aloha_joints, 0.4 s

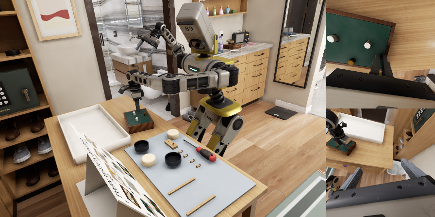R joints 93 116 -34 129 -64 88 -8, 266 -391 1155, 73 7 -68, 38 -86 33, 110. L joints 91 -8 -90 66 -90 90 64, 443 -108 879, 0 0 -100, -17 -98 0, 8. Torso joints 328. Base. Camera 751 995 1408, -36 -83 -43, -90 43 -8
[1.582, -0.132, -1.564, 1.152, -1.564, 1.577, 1.110, 0.07, 1.615, 2.024, -0.602, 2.246, -1.116, 1.528, -0.148, 1.00, 0.328, 0.000, 0.000, 0.000]

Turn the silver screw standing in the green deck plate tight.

[1.581, -0.127, -1.565, 1.158, -1.562, 1.574, 0.156, 0.00, 1.614, 2.023, -0.600, 2.246, -1.116, 1.529, -0.147, 1.00, 0.328, 0.000, 0.000, 0.000]
